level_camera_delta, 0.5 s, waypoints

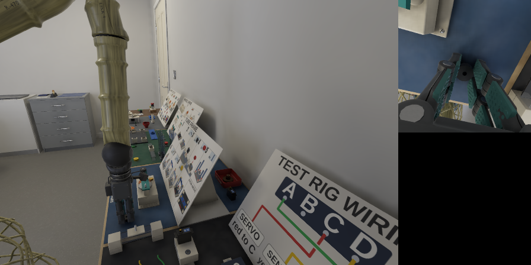R -247 496 543, 0 100 -1, 31 -1 -95, 22. Camera 520, 0 34 94, 100 -1 0

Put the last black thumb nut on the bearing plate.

R500477500500489500491
